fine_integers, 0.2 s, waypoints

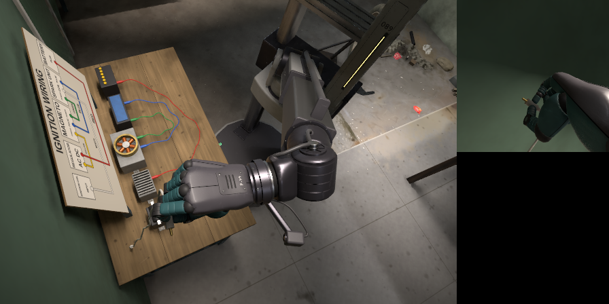R 810 118 1588, 62 -40 -67, 52 -44 74, 0, tips 19 38 104, 19 57 104, 7 33 70, -8 29 64, -17 31 56. Base. Camera 847 199 2019, -39 -18 -91, -66 74 14
81036,11816,158844,21325,10411,5393,0,1901,3822,10389,1937,5746,10372,680,3253,6964,-778,2891,6399,-1693,3088,5622,0,0,0

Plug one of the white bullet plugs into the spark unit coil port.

72642,13701,158844,24239,8346,3552,0,2034,5582,9022,2211,4305,9422,678,3261,6958,-807,2912,6278,-1672,3095,5747,-59,-17,-2
